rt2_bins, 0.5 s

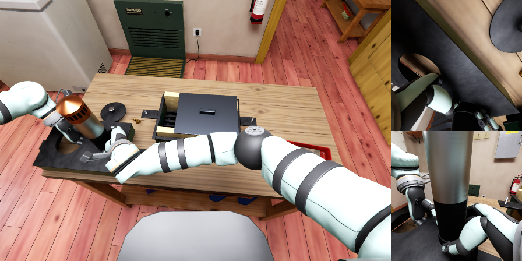R 388 278 87, 9 69 -72, 99 -10 3, 51, tips 11 9 105, 21 73 105, 6 73 105. L 407 319 75, -17 -95 -27, 38 -32 87, 0, tips 7 -42 99, 19 -46 105, 7 -51 108. Base. Camera 120 4 601, 52 -1 -85, -1 -100 0

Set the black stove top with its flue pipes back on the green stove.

0 129 128 129 128 128 128 140 129 128 128 128 128 128 128 128 128 128 128 130 128 128 128 253 128 128 128 128 128 128 128 128 128 128 128 128
